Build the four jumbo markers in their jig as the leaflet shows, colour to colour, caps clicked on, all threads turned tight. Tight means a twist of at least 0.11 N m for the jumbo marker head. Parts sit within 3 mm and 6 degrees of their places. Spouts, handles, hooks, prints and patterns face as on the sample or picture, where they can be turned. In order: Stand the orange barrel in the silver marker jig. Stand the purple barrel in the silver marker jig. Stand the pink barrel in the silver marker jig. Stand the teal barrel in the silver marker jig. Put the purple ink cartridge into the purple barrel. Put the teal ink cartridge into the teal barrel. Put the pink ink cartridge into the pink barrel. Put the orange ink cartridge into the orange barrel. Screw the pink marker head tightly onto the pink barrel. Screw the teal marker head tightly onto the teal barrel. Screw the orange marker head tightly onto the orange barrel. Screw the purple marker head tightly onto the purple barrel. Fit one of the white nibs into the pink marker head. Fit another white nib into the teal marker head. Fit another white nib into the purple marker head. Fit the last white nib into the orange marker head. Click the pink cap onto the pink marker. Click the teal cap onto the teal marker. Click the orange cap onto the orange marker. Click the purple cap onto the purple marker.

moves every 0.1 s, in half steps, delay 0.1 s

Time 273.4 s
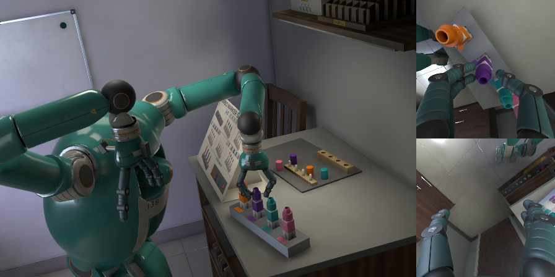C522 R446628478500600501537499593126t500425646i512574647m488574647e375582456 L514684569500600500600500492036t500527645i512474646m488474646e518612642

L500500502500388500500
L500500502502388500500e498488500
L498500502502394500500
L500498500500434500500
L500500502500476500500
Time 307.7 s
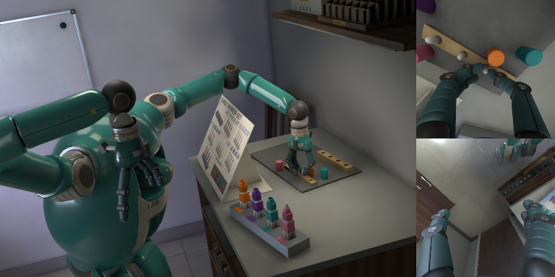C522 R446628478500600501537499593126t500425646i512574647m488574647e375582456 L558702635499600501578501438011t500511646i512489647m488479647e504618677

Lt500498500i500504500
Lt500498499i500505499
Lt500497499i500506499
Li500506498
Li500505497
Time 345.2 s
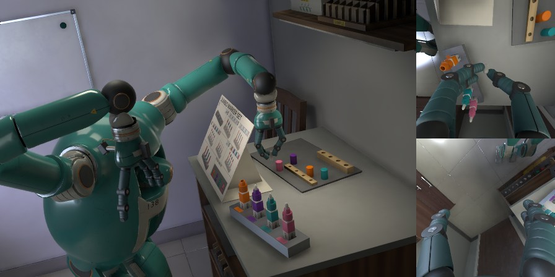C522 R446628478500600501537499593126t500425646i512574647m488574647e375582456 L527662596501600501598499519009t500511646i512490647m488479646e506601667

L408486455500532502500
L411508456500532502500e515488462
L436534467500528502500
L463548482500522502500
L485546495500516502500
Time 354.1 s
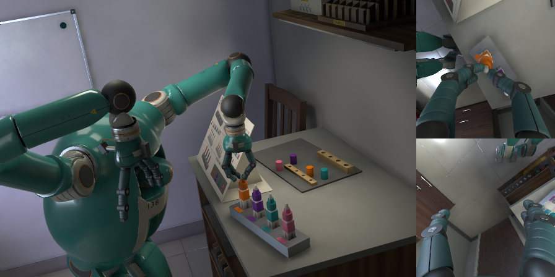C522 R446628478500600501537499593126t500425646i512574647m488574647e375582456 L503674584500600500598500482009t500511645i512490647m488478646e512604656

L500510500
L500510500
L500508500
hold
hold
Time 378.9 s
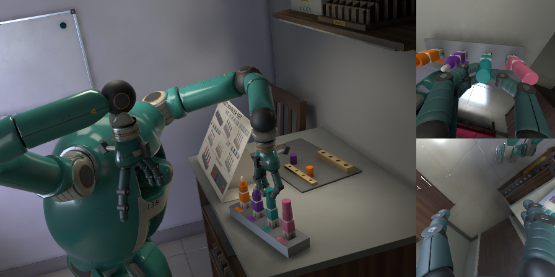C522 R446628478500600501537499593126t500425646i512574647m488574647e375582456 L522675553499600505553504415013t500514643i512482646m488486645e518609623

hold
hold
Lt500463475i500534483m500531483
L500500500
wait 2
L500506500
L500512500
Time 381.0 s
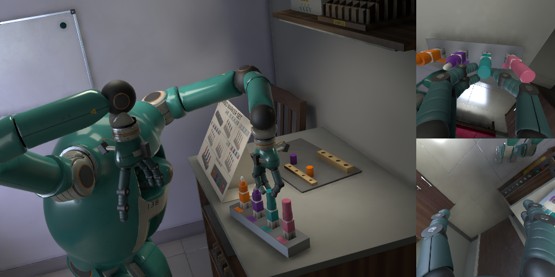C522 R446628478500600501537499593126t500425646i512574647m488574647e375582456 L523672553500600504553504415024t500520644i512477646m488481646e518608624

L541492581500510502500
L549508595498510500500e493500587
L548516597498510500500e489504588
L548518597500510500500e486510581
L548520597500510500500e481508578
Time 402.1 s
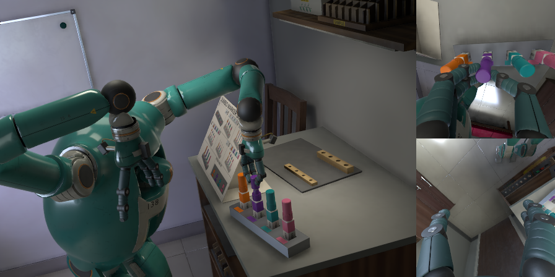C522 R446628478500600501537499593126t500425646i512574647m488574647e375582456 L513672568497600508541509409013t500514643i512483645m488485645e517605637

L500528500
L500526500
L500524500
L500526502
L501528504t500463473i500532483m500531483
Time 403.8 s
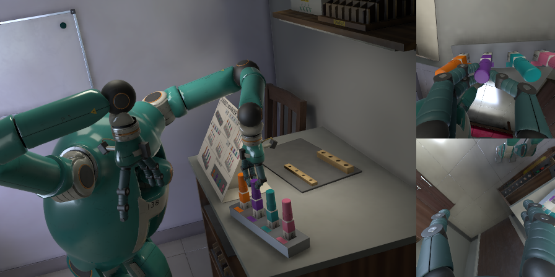C522 R446628478500600501537499593126t500425646i512574647m488574647e376582456 L513675569497600508541509409013t500512641i512482646m488483645e518607637

hold
hold
L500504500
L500510500
L500512500
L500510500
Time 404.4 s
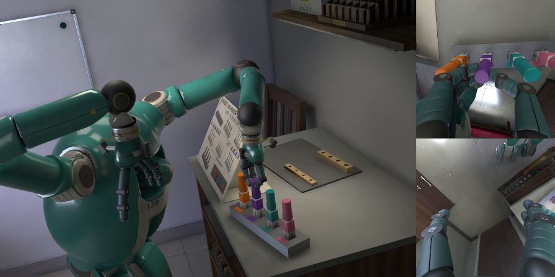C522 R446628478500600501537499593126t500425646i512574647m488574647e375582456 L513675569497600508541509409013t500512641i512482646m488483645e518607637

hold
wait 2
Lt500481490i500519493m500518493
Lt500501500i500501500m500501500
Lt500501500i500499500m500499500
Lt500502500i500497500m500497500
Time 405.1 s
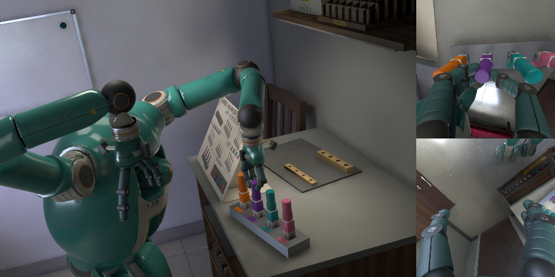C522 R446628478500600501537499593126t500425646i512574647m488574647e375582456 L513676569497600508541509409016t500515642i512481646m488482646e518607637

Lt500502500i500497500m500497500
Lt500509501i500492500m500491500
Lt500518502i500487500m500486500
Lt500515502i500490500m500489500
Lt500509502
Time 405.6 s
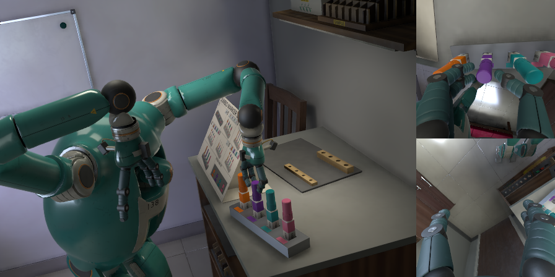C522 R446628478500600501537499593126t500425646i512574647m488574647e376582456 L513676569497600508541509409040t500528644i512470646m488471646e518607637

Lt500504501
L500490500
L500474500
L500450498
L503426495
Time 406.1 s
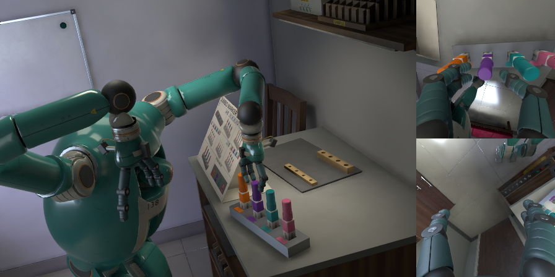C522 R446628478500600501537499593126t500425646i512574647m488574647e375582456 L513673569497600508541509409050t500534645i512467646m488467646e517606637

L504418491
L507424487e490464490
L509440486e491468486
L509460488
L506480491
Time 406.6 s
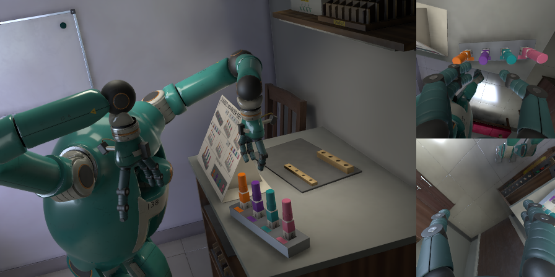C522 R446628478500600501537499593126t500425646i512574647m488574647e375582456 L515654566497600508541508409050t500534645i512467646m488467646e515597635

L503490495
L502494498
hold
L500498500
hold
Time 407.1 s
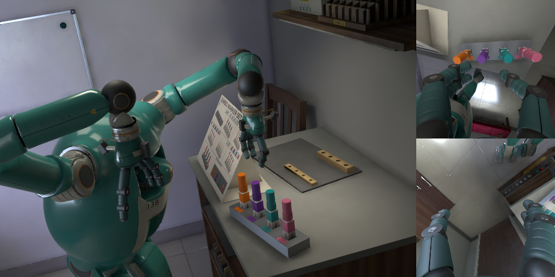C522 R446628478500600501537499593126t500425646i512574647m488574647e375582456 L515651565497600508541509409050t500534645i512467646m488467646e515596634

L500500498
hold
hold
hold
hold
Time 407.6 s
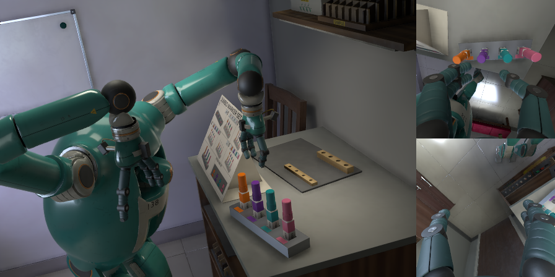C522 R446628478500600501537499593126t500425646i512574647m488574647e375582456 L515651565497600508541509409050t500534645i512467646m488467646e515596634

hold
hold
hold
hold
hold
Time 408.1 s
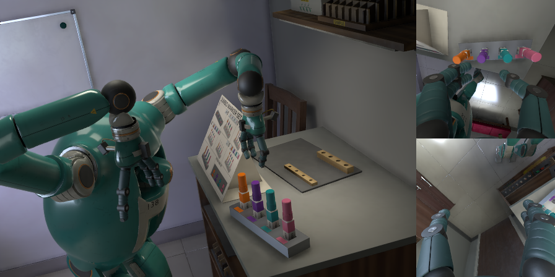C522 R446628478500600501537499593126t500425646i512574647m488574647e375582456 L515651565497600508541509409050t500534645i512467646m488467646e515596634

done
